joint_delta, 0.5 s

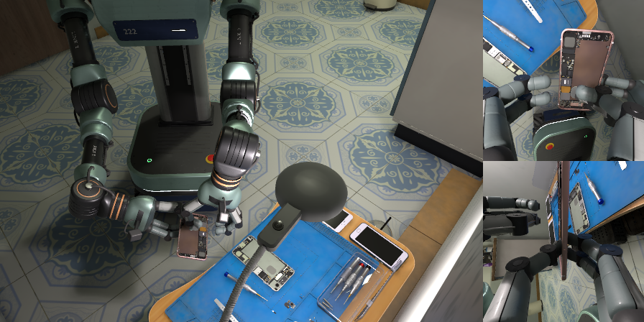R joints 39 -13 49 -125 79 -102, 611 103 504, 4 91 -41, 25 -41 -88, 0, tips 0 -5 144, 12 7 145, -12 6 145. L joints 42 -2 73 17 -106 98, 638 150 529, 13 -30 -94, -1 -95 31, 29, tips 0 24 130, 12 -23 130, -12 -23 130. Torso joints 313. Camera 1089 231 1211, -70 0 -72, 2 100 -2

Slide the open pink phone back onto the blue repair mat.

Rt500518490i500480489m500483490 L494500499505513507501t500500500i500500500m500500500
